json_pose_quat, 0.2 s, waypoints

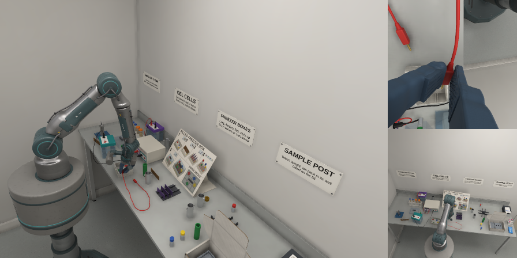R 391 22 955, -12 38 -92, -92 31 25, 11. Base. Camera -20 -1203 1920, 55 70 -45, 81 -58 8
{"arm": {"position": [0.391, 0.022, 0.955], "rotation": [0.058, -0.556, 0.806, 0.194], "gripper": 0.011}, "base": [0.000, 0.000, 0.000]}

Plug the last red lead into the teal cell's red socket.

{"arm": {"position": [0.389, 0.040, 0.975], "rotation": [0.058, -0.486, 0.847, 0.205], "gripper": 0.000}}
